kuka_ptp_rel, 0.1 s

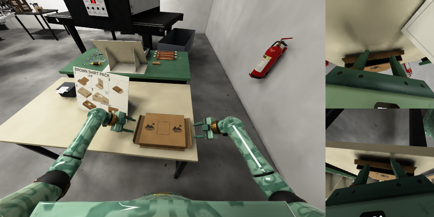R joints 11 26 -12 96 82 -83 -60, 459 -200 840, 31 57 -76, -94 5 -34, 60. L joints 22 22 -14 81 88 -90 -71, 496 191 839, 21 -62 -76, 93 -12 35, 60. Torso joints 390. Base. Head 0 49. Camera 127 0 1424, 66 0 -75, 0 -100 0

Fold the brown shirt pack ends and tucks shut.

R: PTP_REL {A1 -0.95, A2 -0.93, A3 -0.12, A4 1.30, A5 -3.97, A6 1.49, A7 2.06}
L: PTP_REL {A1 -1.19, A2 -0.22, A3 -0.82, A4 2.78, A5 -5.02, A6 1.55, A7 4.33}
